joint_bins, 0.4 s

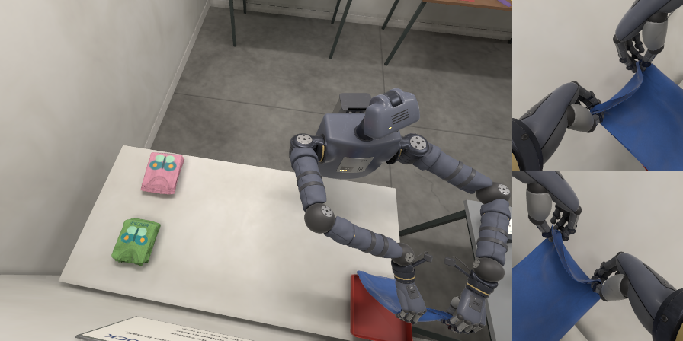R joints 109 2 -111 82 43 -62 90, 666 103 349, 48 1 -88, 86 20 47, 0, tips 16 44 123, 21 57 125, 4 57 125, -13 53 122, -27 55 110. L joints 88 57 -83 91 80 -31 5, 690 240 348, 44 -17 -88, -74 49 -46, 0, tips 16 -43 122, 21 -57 125, 4 -58 124, -12 -55 122, -28 -56 109. Torso joints 729. Base. Camera 559 -423 1298, -42 1 -91, 0 100 1

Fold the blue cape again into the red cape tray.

128 128 128 128 128 128 128 0 128 128 128 128 128 128 128 128 128 128 128 128 128 128 128 128 128 128 127 128 128 128 0 128 128 128 128 128 128 128 128 128 128 128 128 128 128 128 128 128 128 128
